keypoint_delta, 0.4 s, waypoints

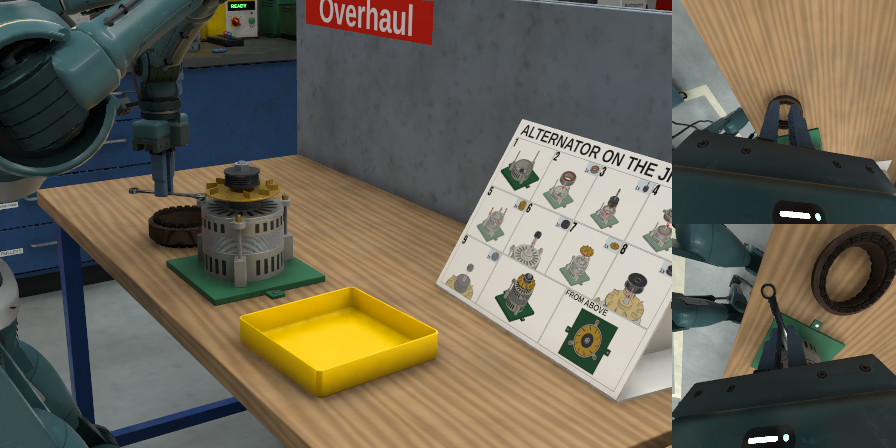R -288 413 1448, 0 100 -3, 31 3 95, 10. L -316 289 1717, -1 100 -1, 100 1 3, 14. Base. Camera 547, 0 31 95, 100 -1 0

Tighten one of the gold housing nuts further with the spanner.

R506499512500501518500499497 L501501502499501500499501500 B500500500
